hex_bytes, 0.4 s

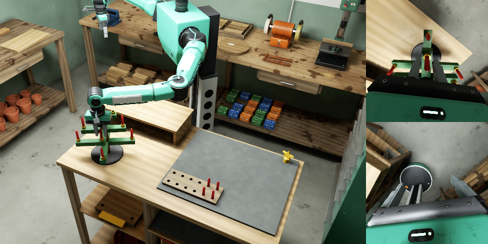R -476 951 2087, 0 100 0, -41 0 91, 110. L -361 1092 1274, -1 100 1, -100 -1 3, 28. Base. Camera 1319, 1 62 78, 100 -2 0

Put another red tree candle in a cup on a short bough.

8008008008008008000008097DF59C800800800BE9800800800
